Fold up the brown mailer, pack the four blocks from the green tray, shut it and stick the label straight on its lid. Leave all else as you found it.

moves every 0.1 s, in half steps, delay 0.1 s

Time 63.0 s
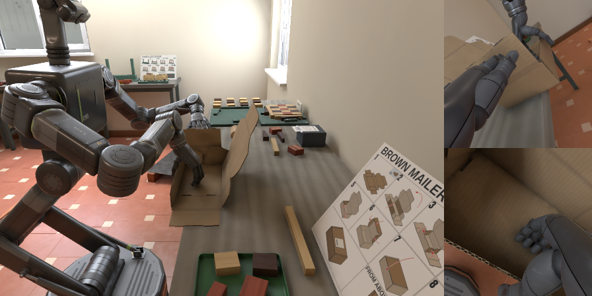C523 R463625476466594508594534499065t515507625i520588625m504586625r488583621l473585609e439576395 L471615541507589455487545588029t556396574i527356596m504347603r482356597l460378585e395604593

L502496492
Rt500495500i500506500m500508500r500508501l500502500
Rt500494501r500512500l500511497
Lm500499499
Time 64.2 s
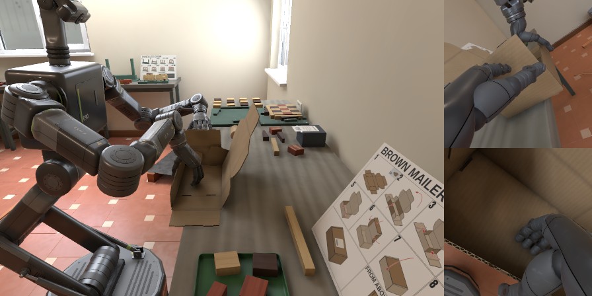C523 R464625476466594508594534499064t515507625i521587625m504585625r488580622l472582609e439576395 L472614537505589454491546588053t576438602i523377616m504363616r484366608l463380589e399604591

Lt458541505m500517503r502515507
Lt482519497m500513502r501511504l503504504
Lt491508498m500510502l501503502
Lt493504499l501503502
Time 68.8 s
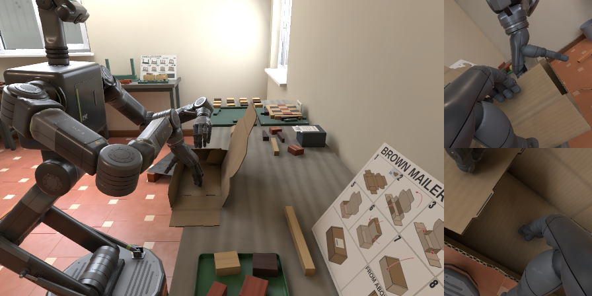C523 R462624475466594507594534499096t515488623i521603625m504602625r487617618l473603603e439576394 L474611513500586449501551586069t515496624i521410625m504412625r488410622l473410609e410607579

Rr500491503
Rm500525494r500493502 Lm500499500
hold
hold
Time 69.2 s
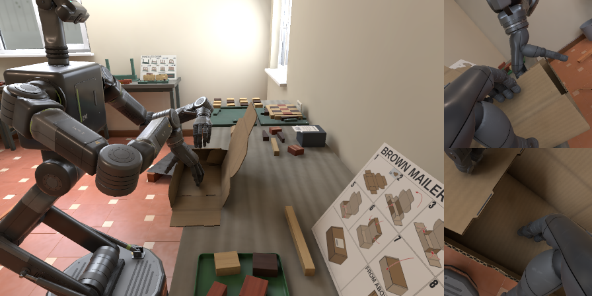C523 R462624475467594507594533499096t515488623i520602625m504608624r487608621l473603603e439576394 L474611513500586450501550586070t515496624i521410625m504411626r488410622l473410609e410607579

Rm500519496r500499500
Rm500517497
Rm500514498 L503502498
Rm500512498
Rm500510499 Lm501500500
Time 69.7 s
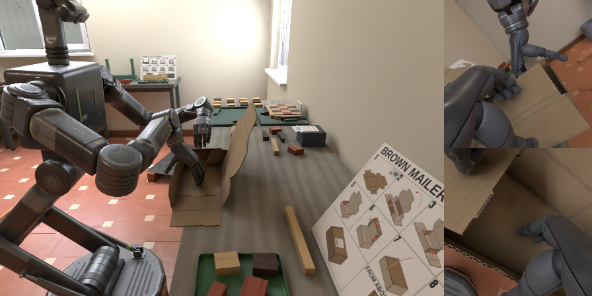C523 R462624475468595507595532499096t515488623i520602625m504614623r487607621l472603603e439576394 L474611513500586450501550586070t515496624i521410625m504411625r488410622l473410609e410607579

Rm500508500
Rm500506500
Rm500505500
Rm500504500
Rm500503501
Rm500502501
Rm500501501
Rm499500501
Rm499499502 Lm499500500
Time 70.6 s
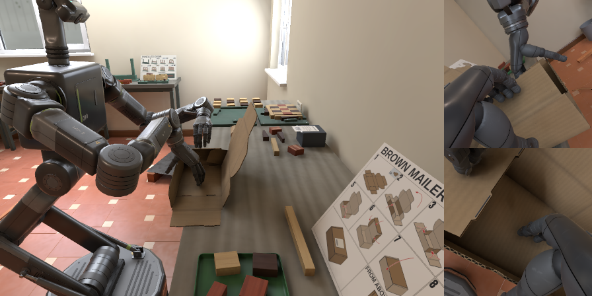C523 R463624475469595507595531499096t515488623i520602625m504612624r487607621l472603603e439576394 L474611513500586450501550586070t515496624i521410625m505410625r488410622l473410609e410607579

Rm499498502
Rm499498502
Rm499497502
Rm499496503 Lm500501501
Rm499495503
Rm499494503
Rm499494503
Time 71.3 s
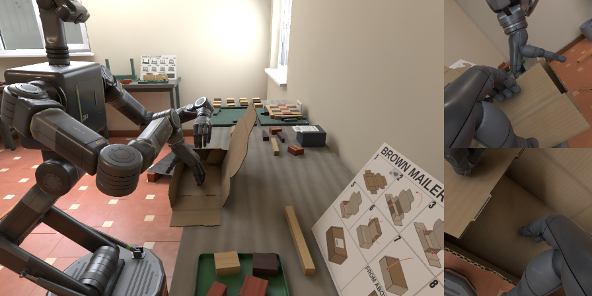C523 R463624475469595507595531499096t515488623i520602625m504611624r487607621l472603603e439576394 L474611513500586450501550586070t515496624i521410625m504410625r488410622l473410609e410607579

Rm499493503 Lm499501500
Rm499492503
hold
Rm499491504
Rm499491504
Rm499490504
hold
Rm499489503
hold
R484516494m499489503
R478480496m499488503e505486497
R476438497e512466497
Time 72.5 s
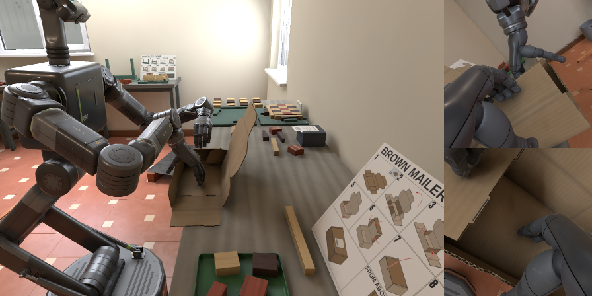C523 R463624475468595507595532499096t515488623i520602625m504609625r487607621l472603603e439576394 L475611513500586449501551586070t515496624i521410625m504411625r488410622l473410609e410607579

R490398500502500499500m500499500
R498386501501496487500m501507498
R508390502499494474500m501508498
R518394502498492465500 Lm500501500
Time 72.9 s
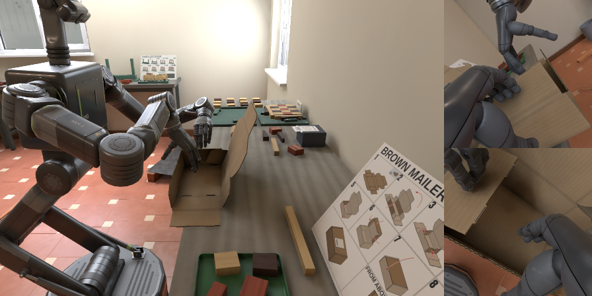C523 R461607475469595507595531500096t515488623i520602625m504601627r487607621l472603603e442567394 L475611513500586450501550586070t515496624i521410625m504411625r488410622l473410609e410607579

R525394505499490460500
R532400507499490460500e512440504
R545408513500492461500
R558418521500492464500
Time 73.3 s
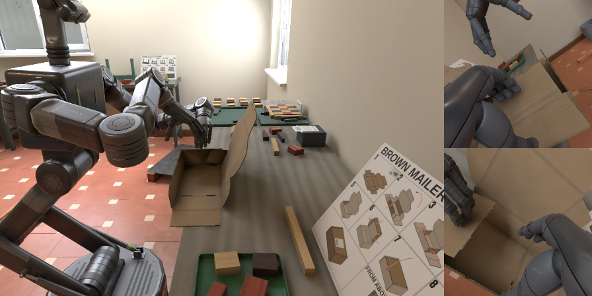C523 R467585476495600505600504506096t515488623i520602625m504606626r487607621l472603603e445555395 L475611513500586450501550586070t515496624i521410625m504410625r488410622l473410609e410607579

R567428524500492468500
R572432524499494470500
R572434524499494470500 Lm501501500
R573436525500494468500e507470517
